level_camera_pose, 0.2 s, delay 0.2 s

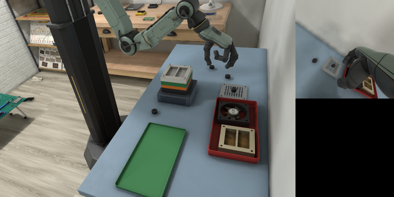R 242 466 830, 0 100 1, 93 1 -38, 58, tips 19 20 148, 31 99 150, 8 94 150, -13 48 80. Camera 623, -7 60 80, 99 12 0
R561617458500600501593501462058t500500500i500500500m500500500r500500500

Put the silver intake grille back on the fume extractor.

R579633456500600500593500462039t500507500i500486500m500489500
